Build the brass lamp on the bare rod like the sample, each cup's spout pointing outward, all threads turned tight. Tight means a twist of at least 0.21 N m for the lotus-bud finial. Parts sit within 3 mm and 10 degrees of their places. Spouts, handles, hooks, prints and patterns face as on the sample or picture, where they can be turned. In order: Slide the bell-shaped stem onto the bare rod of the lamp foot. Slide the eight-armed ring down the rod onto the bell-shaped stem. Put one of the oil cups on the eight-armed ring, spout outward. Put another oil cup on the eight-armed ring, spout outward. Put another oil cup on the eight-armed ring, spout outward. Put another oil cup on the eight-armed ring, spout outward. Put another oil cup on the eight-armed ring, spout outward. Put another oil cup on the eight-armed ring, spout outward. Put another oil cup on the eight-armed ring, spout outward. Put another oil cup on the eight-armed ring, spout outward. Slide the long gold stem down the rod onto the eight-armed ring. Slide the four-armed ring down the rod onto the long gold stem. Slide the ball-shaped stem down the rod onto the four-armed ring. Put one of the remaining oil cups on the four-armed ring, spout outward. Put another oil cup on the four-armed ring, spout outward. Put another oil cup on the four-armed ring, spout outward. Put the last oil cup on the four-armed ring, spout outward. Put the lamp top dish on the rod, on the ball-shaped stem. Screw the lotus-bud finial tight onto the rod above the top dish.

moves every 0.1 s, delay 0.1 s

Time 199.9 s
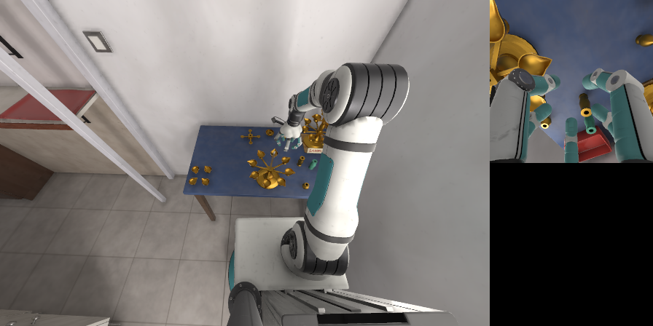C556 R562665392501600500600499501058t500463647i535488647m521530646r478530647l465489647e553538313

R546516488500508501500
R540519490501507500500
R532522492500506500500
R519520495500504500500
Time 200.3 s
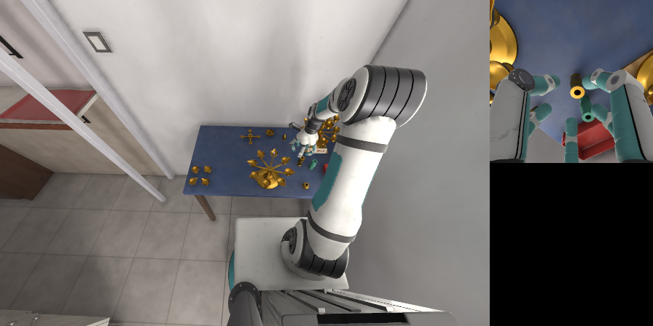C556 R580674388500600501600500490058t500463647i535488647m521530646r478530647l465489647e561542316

R508515497500503500500
R502508498
hold
hold
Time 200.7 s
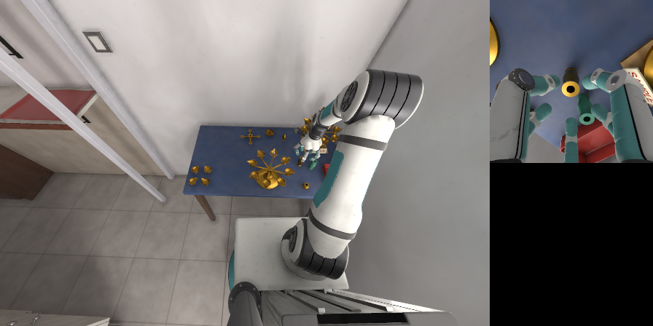C556 R584679387499600500599501486058t500463647i535488647m521530646r478530647l465489647e563544318

hold
hold
R500505500t500503500i498501500m499499500r501498500l502501500
R500510500t500506500i495502500m498496500r503496500l505502500
R499514500t500506500i495502500r503496500
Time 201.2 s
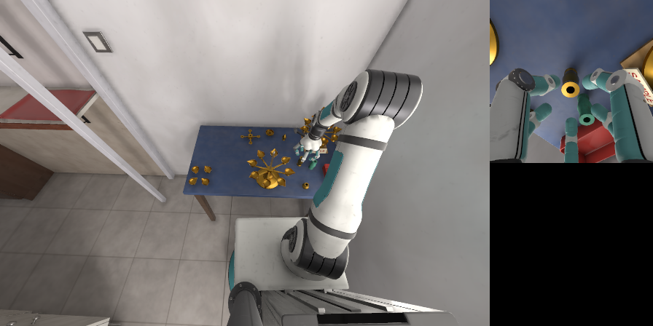C556 R584681387499600500599501486056t500465647i534489647m521530646r479529647l466489647e564545320

R499514500500500499500t500506500i495502500m497496500r503496500l505501500
R500512499t500506500i494502500m497496500r503496500l505501500
R500509499t500506500i494502500m497496500r503496500l505501500
R500504499t500506500i494502500m497496500r503495500l505502500
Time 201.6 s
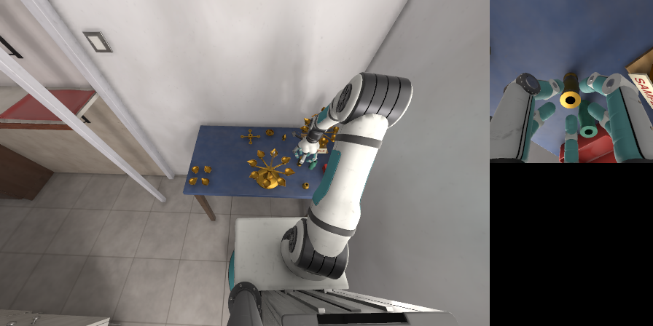C556 R584687387500600500599500486042t500473647i527491647m518525647r482524647l472491647e564548322

R500501499t500506500i494502500m497496500r503495500l505502500
Rt500506500i494502500m497496500r503495500l505502500
Rt500506500i494502500m497496500r504495500l505502500
Rt500500499i494502500m497496500r504495500l506502500
